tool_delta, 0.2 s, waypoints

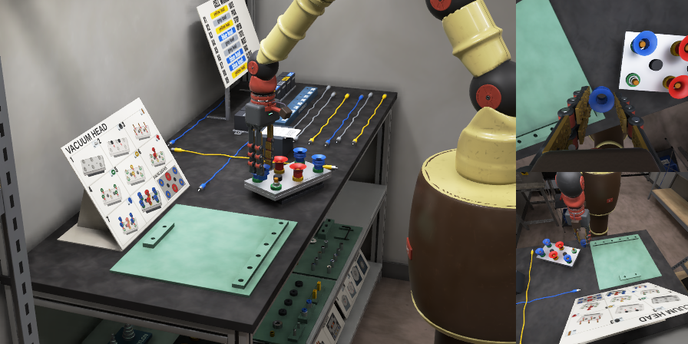R 7 859 2035, -1 100 -1, 64 1 77, 38. Camera 1006, 0 40 92, 100 1 0

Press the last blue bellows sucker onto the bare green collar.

R508572509499500500491
